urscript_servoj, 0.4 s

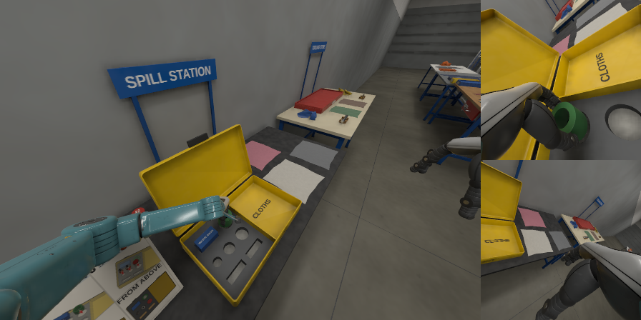R joints 65 71 -28 127 -104 99 -136, 400 -334 468, 0 0 -100, 100 0 0, 96, tips 15 -12 123, 21 106 124, 4 106 125. L joints 47 30 -74 89 16 -65 71, 510 154 82, 0 1 -100, -100 -9 0, 56, tips 16 -11 124, 20 -82 125, 4 -81 125. Torso joints 450. Base. Camera 115 15 701, 79 14 -60, 17 -99 0
servoj([1.1357, 1.2386, -0.4862, 2.2096, -1.8219, 1.7352, -2.3730]) # right
rq_move(0) # right
set_thumb([0.015, -0.012, 0.123]) # right
set_index([0.021, 0.106, 0.124]) # right
set_middle([0.004, 0.106, 0.125]) # right
servoj([0.8186, 0.5312, -1.2837, 1.5450, 0.2851, -1.1428, 1.2454]) # left
rq_move(106) # left
set_thumb([0.016, -0.011, 0.124]) # left
set_index([0.020, -0.082, 0.125]) # left
set_middle([0.004, -0.081, 0.125]) # left
set_torso([0.450])
set_base([0.000, 0.000, 0.0000])

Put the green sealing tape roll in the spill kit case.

servoj([0.8040, 0.5203, -1.2863, 1.5142, 0.2688, -1.1161, 1.2492]) # left
rq_move(145) # left
set_thumb([0.016, -0.027, 0.122]) # left
set_index([0.019, -0.071, 0.124]) # left
set_middle([0.004, -0.075, 0.124]) # left
set_base([0.000, 0.000, -0.0001])
